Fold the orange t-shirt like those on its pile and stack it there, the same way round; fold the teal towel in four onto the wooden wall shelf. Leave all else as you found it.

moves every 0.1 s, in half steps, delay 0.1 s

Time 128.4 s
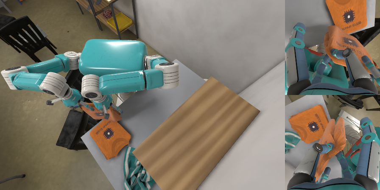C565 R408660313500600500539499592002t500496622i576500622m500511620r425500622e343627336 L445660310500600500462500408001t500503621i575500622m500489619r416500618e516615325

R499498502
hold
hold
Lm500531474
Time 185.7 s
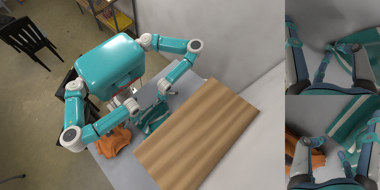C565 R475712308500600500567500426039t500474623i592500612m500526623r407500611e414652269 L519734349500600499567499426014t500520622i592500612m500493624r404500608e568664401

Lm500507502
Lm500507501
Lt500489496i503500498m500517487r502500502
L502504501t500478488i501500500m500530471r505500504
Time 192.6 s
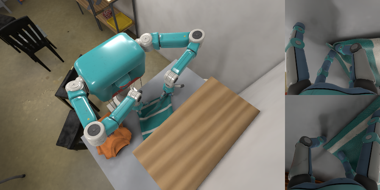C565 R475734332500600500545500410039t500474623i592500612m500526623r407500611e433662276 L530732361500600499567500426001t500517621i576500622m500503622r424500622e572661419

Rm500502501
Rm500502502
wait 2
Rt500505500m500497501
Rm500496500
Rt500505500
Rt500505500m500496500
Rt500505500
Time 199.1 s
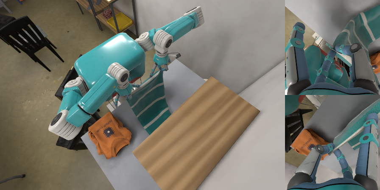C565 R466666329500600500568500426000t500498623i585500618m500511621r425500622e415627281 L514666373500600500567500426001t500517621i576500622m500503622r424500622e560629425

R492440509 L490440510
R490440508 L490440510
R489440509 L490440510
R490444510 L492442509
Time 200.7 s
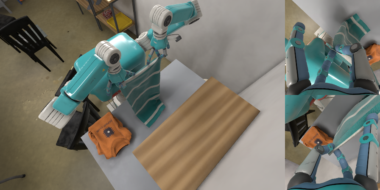C565 R463644333500600500567500426000t500498623i585500618m500511621r425500622e412617289 L511644376500600500567500426001t500517621i576500622m500503622r424500622e555621424

R499474502e508488498 L498474503e502484494
R499460502e508476498 L498462503e503474492
R498450503e507468500 L498450503e501468491
R498446503e508464503 L499444502e500464490
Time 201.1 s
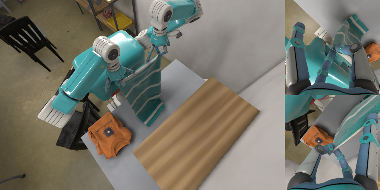C565 R463637333500600500567500426000t500498623i585500618m500511621r425500622e414612289 L511636376500600500567500426001t500517621i576500622m500503622r424500622e555615423

R497450501e503464502 L499450502e500464493
R498456499e502464501 L499456502e501464496
R499458502e502464501 L500458500e501464498
R499456502e502464501 L500458500e501464498
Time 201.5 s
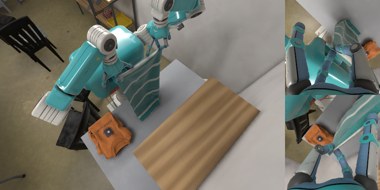C565 R463628333500600500568500426000t500498623i585500618m500511621r425500622e415606289 L511627376500600500567500426001t500517621i576500622m500503622r424500622e555609422

R500456500e502464501 L499456502e499464497
R500460500e503466499 L499460502e501466498
R499462502e503466499 L499460502e501466498
R499458502e502464501 L499458502e499464497
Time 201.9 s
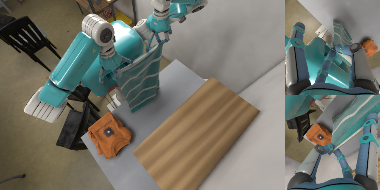C565 R463620333500600500567500426000t500498623i585500618m500511621r425500622e415598289 L511619376500600500567500426001t500517621i576500622m500503622r424500622e555602421

R499460502e503464499 L499460502e502466497
R497458501e503464499 L500458500e502464497
R500458500e503464499 L500458500e501462498
R500462500e504466498 L499462502e502464501
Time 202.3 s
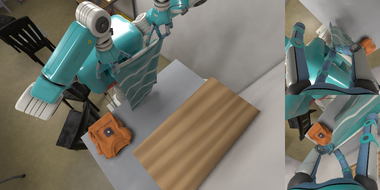C565 R463610333500600500567500426000t500498623i585500618m500511621r425500622e416589289 L511609376500600500567500426001t500517621i576500622m500503622r424500622e555592420

R499474502e504476493 L499474502e503470502
hold
hold
hold
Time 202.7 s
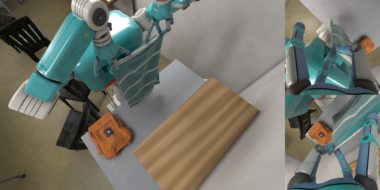C565 R463607333500600500568500426000t500498623i585500618m500511621r425500622e416585289 L511606376500600500567500426001t500517621i576500622m500503622r424500622e555588421

hold
hold
hold
hold
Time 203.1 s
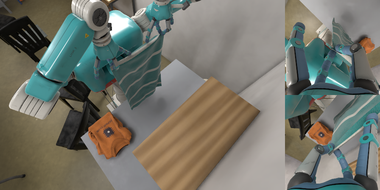C565 R463607333500600500567500426000t500498623i585500618m500511621r425500622e416586289 L511606376500600500567500426001t500517621i576500622m500503622r424500622e555588421

hold
hold
hold
hold
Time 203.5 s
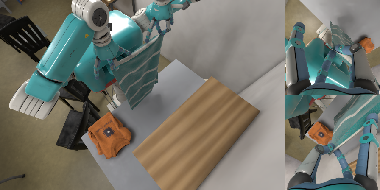C565 R463607333500600500567500426000t500498623i585500618m500511621r425500622e416586289 L511606376500600500567500426001t500517621i576500622m500503622r424500622e555588421

hold
hold
hold
hold
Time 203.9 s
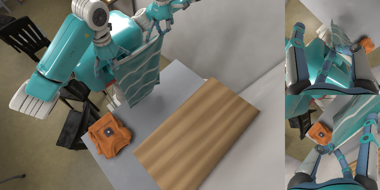C565 R463607333500600500567500426000t500498623i585500618m500511621r425500622e416586289 L511606376500600500567500426001t500517621i576500622m500503622r424500622e555588421

hold
hold
hold
hold
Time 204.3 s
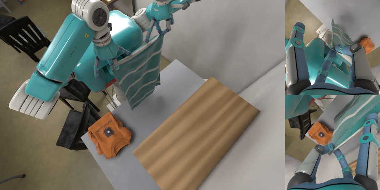C565 R463607333500600500567500426000t500498623i585500618m500511621r425500622e416586289 L511606376500600500567500426001t500517621i576500622m500503622r424500622e555588421

hold
hold
hold
hold
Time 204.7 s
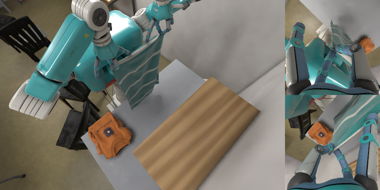C565 R463607333500600500567500426000t500498623i585500618m500511621r425500622e416586289 L511606376500600500567500426001t500517621i576500622m500503622r424500622e555588421

hold
hold
hold
hold
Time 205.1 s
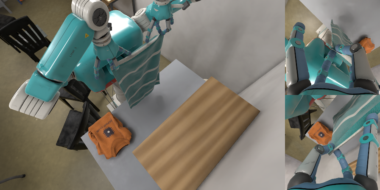C565 R463607333500600500567500426000t500498623i585500618m500511621r425500622e416586289 L511606376500600500567500426001t500517621i576500622m500503622r424500622e555588421

hold
hold
hold
hold
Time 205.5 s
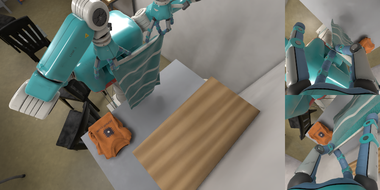C565 R463607333500600500567500426000t500498623i585500618m500511621r425500622e416586289 L511606376500600500567500426001t500517621i576500622m500503622r424500622e555588421

hold
hold
hold
hold
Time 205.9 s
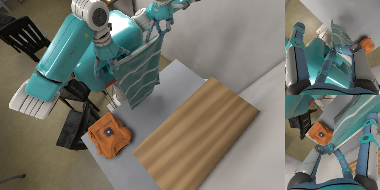C565 R463607333500600500567500426000t500498623i585500618m500511621r425500622e416586289 L511606376500600500567500426001t500517621i576500622m500503622r424500622e555588421

hold
hold
hold
hold
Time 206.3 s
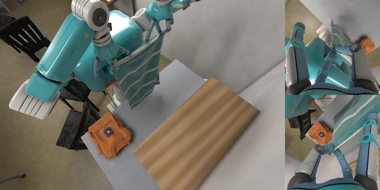C565 R463607333500600500567500426000t500498623i585500618m500511621r425500622e416586289 L511606376500600500567500426001t500517621i576500622m500503622r424500622e555588421

hold
hold
hold
R489500509e489490502 L490500510e497492515
R480504518498500499500e475478505 L482506519498500499500e493482529
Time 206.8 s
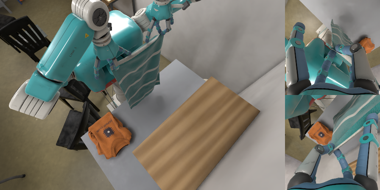C565 R463607333500600500568500426000t500498623i585500618m500511621r425500622e415585289 L511606376500600500567500426001t500517621i576500622m500503622r424500622e555587422

R472508527497500498500e467472509 L473512530497500498500e490480539
R469514532497500498500e467474509 L469516535497500498500e490482539
R472520527498500496500e475484505 L473522530497500498500e494490530
R478524521496500495500 L478526521497500498500
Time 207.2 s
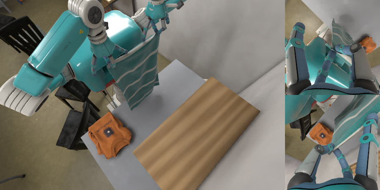C565 R458609338501600498567498426000t500498623i585500618m500511621r425500622e410580290 L506609381502600499567498426001t500517621i576500622m500503622r424500622e554584428

R487528513 L487530513497500498500
R494530505498500499500 L496532507497500498500
R502536497 L504536498
R510540490 L510540490
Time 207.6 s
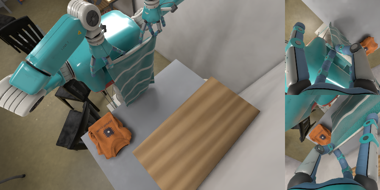C565 R455616341503600496567495426000t500498623i585500618m500511621r425500622e408580290 L503616384503600496567495426001t500517621i576500622m500503622r424500622e554585431

R513542485 L515540486
R516540484498500499500 L516538484
R516536484 L516536484
R516532484 L516534484498500499500
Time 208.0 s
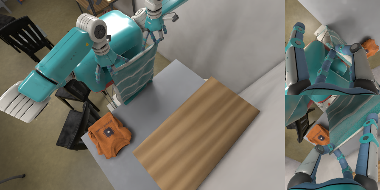C565 R458625338503600496567495426000t500498623i585500618m500511621r425500622e410585286 L506625381503600496567495426001t500517621i576500622m500503622r424500622e557589430

R518530481498500499500 L518532481
R520530477 L519530479498500499500
R520530477 L522528479499500497500
R520528477498500499500 L523528477
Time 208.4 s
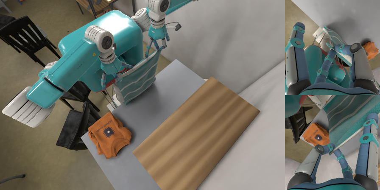C565 R462632333504600495567494426000t500498623i585500618m500511621r425500622e411589284 L510632377504600495567494426001t500517621i576500622m500503622r424500622e559593429

R521528476 L522528474498500499500
R524528475499500497500 L524528475497500498500
R525526474 L525526474
R524524472498500499500 L525526474
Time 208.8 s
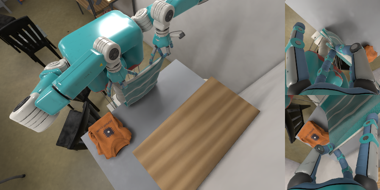C565 R468640327505600495567492426000t500498623i585500618m500511621r425500622e413595280 L516640371505600494567492426001t500517621i576500622m500503622r424500622e562598426

R524526472 L525526474498500499500
R525526474497500498500 L525526474e506512495
R525526474 L525526474498498499500
R524526472 L525526474
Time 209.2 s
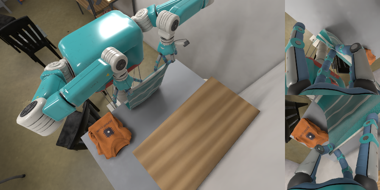C565 R474646321506600493567491426000t500498623i585500618m500511621r425500622e415599279 L521646364506600493567491426001t500517621i576500622m500503622r424500622e563601424

R524528472 L524528475498500496500
R525526474498500499500 L524528475
R523526477 L524526475
R521526476498500496500 L523526477498500499500
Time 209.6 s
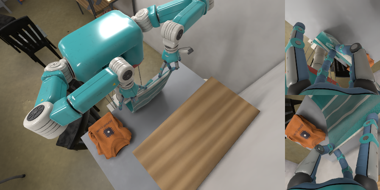C565 R479652315506600492567490426000t500498623i585500618m500511621r425500622e417604277 L527653358507599493567490426001t500517621i576500622m500503622r424500622e565605421

R521528476 L523528477497500498500
R521528476 L523528477
R521528476498500499500 L523526477e508528488
R521528476497500498500 L523528477497500498500
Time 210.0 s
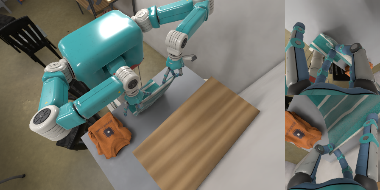C565 R483658310508599492567489427000t500498623i585500618m500511621r425500622e418607276 L531658354508599491567488426001t500517621i576500622m500503622r424500622e566608420

R523526477 L523528477
R523526477497500498500 L523526477
R521528476 L523528477499500497500
R521528476 L523528477498500496500
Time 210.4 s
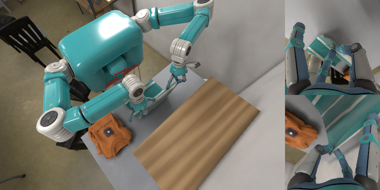C565 R488665305509599490567487427000t500498623i585500617m500511621r425500622e420612276 L536665348508599490567487426001t500517621i576500622m500503622r424500622e567613417

R521528476499500497500 L523528477
R521526476497500498500 L523526477497500498500
R521526476497500498500 L523526477
R521526476 L523526477
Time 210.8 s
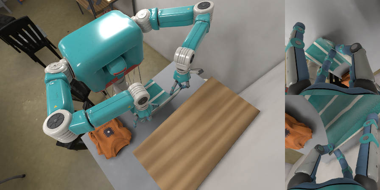C565 R494672298510599488567485427000t500498623i585500617m500511621r425500622e422617276 L542672342510599489566485426001t500517621i576500622m500503622r424500622e567618413

R520526477498500499500 L520526477498498499500
R519522479497500498500 L518524481497498498500
R515518486 L515518486
R510512490 L512510489
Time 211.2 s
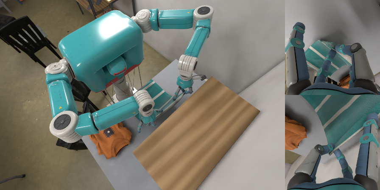C565 R498677294511599487566483427000t500498623i585500617m500511621r425500622e424620276 L546677337511599488567484427001t500517621i576500622m500503622r424500622e567621411

R503504495 L506504495
hold
hold
hold
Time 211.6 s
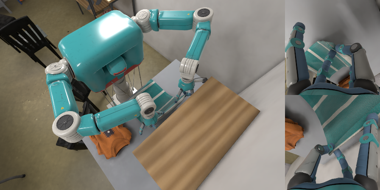C565 R500679292511599487566483427000t500498623i585500617m500511622r425500622e425622276 L548679336511599487566483427001t500517621i576500622m500503622r424500622e567622410

hold
hold
hold
R501500498498500496500 L502498501498500496500
R505502496495500494500 L504502498493500493500
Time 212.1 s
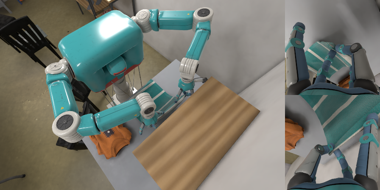C565 R500679292512598487566482427000t500498623i585500617m500511622r425500622e425622276 L548679336512598487566482427001t500517621i576500622m500503622r424500622e567622411

R509504494490500490500 L508504496490500490500
R512506493486500488500 L509506494489500488500m500534462
R513506492485500487500 L513506492486500485500
R512506489486498485500 L512508489484500484500
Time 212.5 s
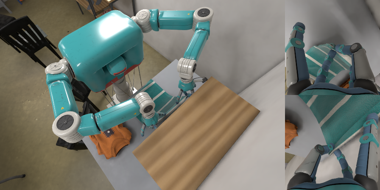C565 R502681290519596479565472429000t500498623i585500617m500511622r425500622e425622276 L550681334519596480565472429001t500518621i576500622m500503622r424500622e567623411

R515508488484498484500 L515508488484500484500
R515508486484500484500 L515508488484500484500
R515508488486500485500 L515506488486500485500
R516506487486500485500 L516506487486500485500
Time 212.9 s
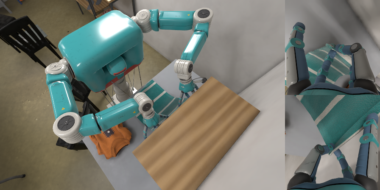C565 R506683287530590468561456434000t500498623i585500617m500512622r425500622e425623276 L554683330530590467560456434001t500518621i576500622m500503622r424500622e568625413

R516506484485500487500 L516508484486500485500
R516506484486500488500 L516508484486500488500e499504497
R516506484486500488500 L516506484488500489500e499506494
R517506482487500487500 L518504484487500487500
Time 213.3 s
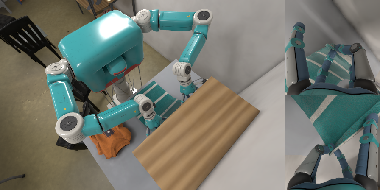C565 R510685283538583459556444439000t500498623i585500618m500512622r425500622e426625276 L557685326538583459555444438001t500518621i576500622m500503622r424500622e568627413

R518506481487500487500 L518506484486500488500
R516508480486500488500 L518508481488500489500
R516504480488500489500 L518506481488500489500
R515504481490500490500 L516506484489500488500
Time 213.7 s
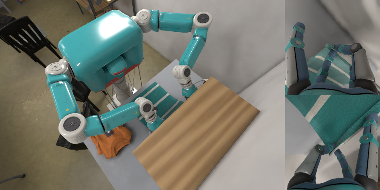C565 R514687279544576452552435444000t500498623i585500618m500512622r425500622e426627276 L561687322544576452551435443001t500518621i576500622m500503622r424500622e568630412

R512502486491500492500 L513502487491500492500
R508502491493500493500 L508502491495500494500
R503498495 L503498495
R499498497 L500498500498500499500
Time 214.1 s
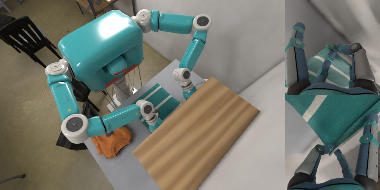C565 R517688276548571448548430448000t500498623i585500618m500512622r425500622e427630276 L564688319548571448547429447001t500518621i576500622m500503622r424500622e568632411

hold
hold
L499496502
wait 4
R499496502
hold
hold
hold
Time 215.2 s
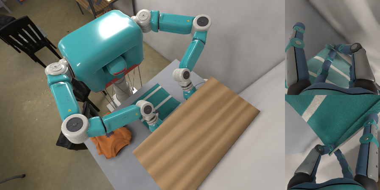C565 R517688275548571448548429448000t500498623i585500618m500512622r425500622e427630276 L564688319548571448547429447001t500518621i576500622m500503622r424500622e568633411

R492494509502500501500 L494494508502500501500
R486490517504500505500e497484501 L487490515505500506500
R478486526509500508500 L480486523509498508500
R473486532512500511500 L478486529512498511500e500476507
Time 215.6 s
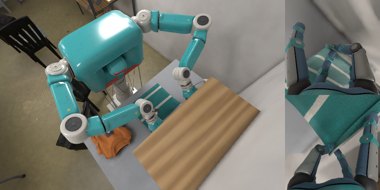C565 R515687278546573450550432446000t500498623i585500618m500512622r425500622e427628276 L562687321546573450549432446001t500518621i576500622m500503622r424500622e568632412

R469484535514502512500 L473484532514500512500
R467488538514500515500 L469486535514500515500
R467488541514500515500 L471488536514500515500
R467492541514500515500 L471492536514500515500
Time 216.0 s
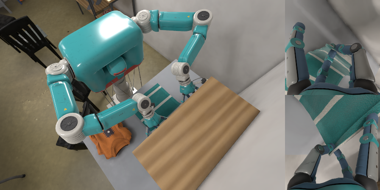C565 R508685287538583459556444439000t500498623i585500618m500512622r425500622e425625276 L556685329538583459556444439001t500518621i576500622m500503622r424500622e569627414

R466494540514500515500e499484502 L468494536514500515500
R466496540514500512500 L467494538514498512500
R466498540512502511500 L466498540512500511500
R465504541510500510500 L466502540510500510500
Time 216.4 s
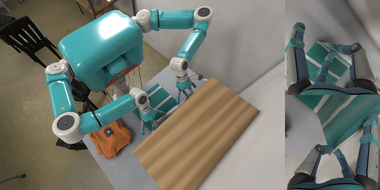C565 R501684294531589466560454434000t500498623i585500618m500511622r425500622e424622276 L550684336531589467560455434001t500518621i576500622m500503622r424500622e569625416

R465504541510500510500 L466504540510500510500
R465506541510500510500 L465506541510500510500
R466508540509500508500 L465508541510500510500
R467510538509500508500 L466510540509500508500
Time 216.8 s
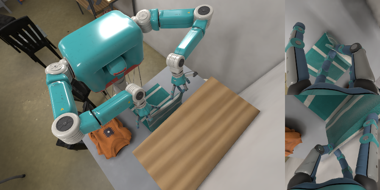C565 R494686303524593473563464431000t500498623i585500618m500511622r425500622e424623275 L543686345525593474563464431001t500517621i576500622m500503622r424500622e569624418

R469512539510500510500 L467512538509500508500e502496508
R470512537510500510500 L468514536510500510500
R469514535507500507500 L469514535509500508500
R469518535505500506500 L470518533505500506500
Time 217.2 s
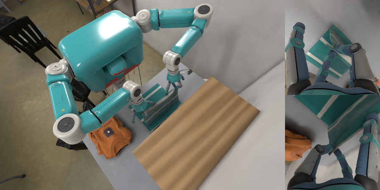C565 R487690312518596481565474429000t500498623i585500618m500511622r425500622e424625275 L535690354518597481565474429001t500517621i576500622m500503622r424500622e570625420

R470524533504500505500 L470522533504498505500
R471528531504500505500 L472526534
R473532530e508516503 L471532531503500502500
R473534530503500502500e508516503 L473536530505500503500
